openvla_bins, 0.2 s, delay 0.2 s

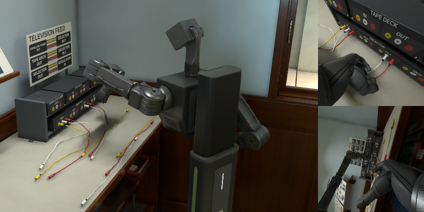R 90 74 2133, -64 -29 -71, -72 -10 69, 81, tips 13 -11 103, 18 89 104, 4 90 105, -10 90 102, -23 87 86. L -303 -38 2269, -6 43 90, 67 -65 36, 10, tips 14 -23 90, 14 -56 92, 5 -36 62, -8 -34 55, -18 -33 50. Base. Camera 892, 3 -93 -36

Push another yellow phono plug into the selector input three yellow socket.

128 128 128 128 128 128 255 128 128 128 128 128 128 128 128 128 128 128 128 128 128 128 141 128 134 123 148 148 33 128 128 128 128 128 128 128 128 128 128 128 128 128 128 128 128 128 128
